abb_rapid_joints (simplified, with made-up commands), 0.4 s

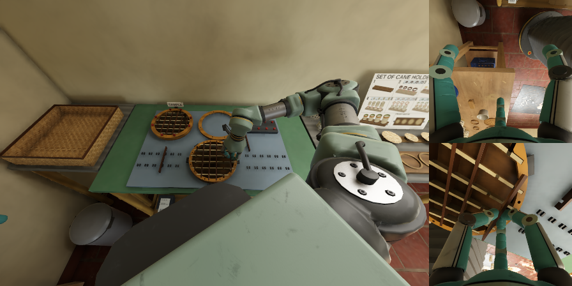R joints 74 64 -101 126 -136 84 -16, 361 -292 61, 3 5 -100, -52 -85 -6, 1, tips 0 -12 146, 6 4 145, -5 4 146. L joints 114 77 -95 120 -123 129 -93, 358 402 317, 0 0 -100, 0 -100 0, 142, tips 0 82 147, 71 -41 147, -71 -41 147. Torso joints 417. Base. Head -30 53. Camera 89 -37 644, 52 -31 -80, -51 -86 0
T_ROB_R: MoveAbsJ [73.9,64.4,-101.1,126.4,-136.5,83.6,-16.5], v10, fine, tool0;
T_ROB_R: g_MoveTo 1.0;
T_ROB_R: Set_thumb [0.0,-11.6,146.2];
T_ROB_R: Set_index [6.4,4.2,145.3];
T_ROB_R: Set_middle [-4.6,4.2,145.5];
T_ROB_L: MoveAbsJ [114.4,77.4,-95.5,119.9,-122.7,129.4,-92.8], v10, fine, tool0;
T_ROB_L: g_MoveTo 142.1;
T_ROB_L: Set_thumb [0.0,82.0,146.6];
T_ROB_L: Set_index [71.1,-41.1,146.5];
T_ROB_L: Set_middle [-71.1,-41.1,146.5];
Set_torso [417.3];
Set_base [0.0,0.0,0.0];
Set_head [-30.4,52.6];

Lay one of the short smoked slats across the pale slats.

T_ROB_R: MoveAbsJ [72.6,64.6,-101.3,126.9,-138.7,82.6,-14.6], v20, fine, tool0;
T_ROB_R: g_MoveTo 0.6;
T_ROB_R: Set_thumb [0.0,2.4,139.1];
T_ROB_R: Set_index [-9.1,-5.6,134.6];
T_ROB_R: Set_middle [9.8,-6.5,134.2];
Set_base [0.2,0.0,0.0];
